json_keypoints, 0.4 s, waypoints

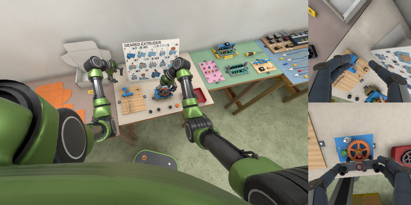R 568 38 115, 0 -2 -100, 45 -89 2, 82, tips 0 -50 146, 12 49 147, -12 49 147. L 592 389 133, 15 -8 -99, 87 -46 17, 42, tips 0 30 146, 12 -29 147, -12 -29 147. Base. Head 13 63. Camera 96 16 861, 44 10 -89, 22 -98 0
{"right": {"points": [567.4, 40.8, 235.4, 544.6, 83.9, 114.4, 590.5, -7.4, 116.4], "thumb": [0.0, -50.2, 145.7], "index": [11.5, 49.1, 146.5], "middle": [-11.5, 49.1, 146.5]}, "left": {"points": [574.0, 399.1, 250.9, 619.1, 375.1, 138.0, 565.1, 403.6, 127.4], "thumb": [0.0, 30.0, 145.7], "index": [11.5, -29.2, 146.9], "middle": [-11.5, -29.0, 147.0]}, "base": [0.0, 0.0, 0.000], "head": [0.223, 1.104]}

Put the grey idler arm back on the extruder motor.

{"right": {"points": [567.8, 40.7, 228.1, 548.4, 77.1, 107.3, 587.6, -0.7, 109.0], "thumb": [0.0, -39.9, 145.8], "index": [11.5, 40.1, 146.5], "middle": [-11.5, 39.6, 146.5]}, "left": {"points": [560.0, 369.0, 249.6, 597.1, 343.4, 134.2, 548.9, 381.3, 126.8], "thumb": [0.0, 29.9, 145.7], "index": [11.5, -28.8, 146.5], "middle": [-11.5, -28.1, 146.2]}, "base": [-0.1, 0.0, 0.000]}
